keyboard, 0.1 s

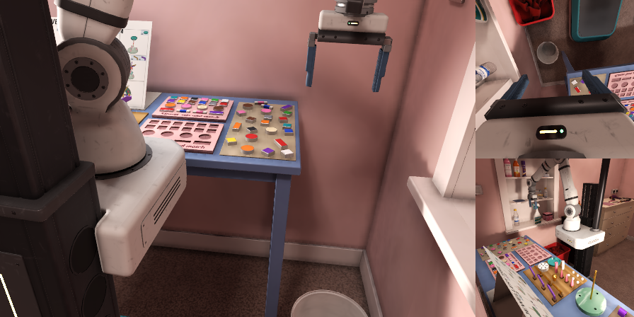R 199 193 677, 0 100 0, -98 0 20, 110. Base. Camera 1229, 1 47 88, 100 -2 0

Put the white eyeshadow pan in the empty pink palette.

> a1 w2 e1
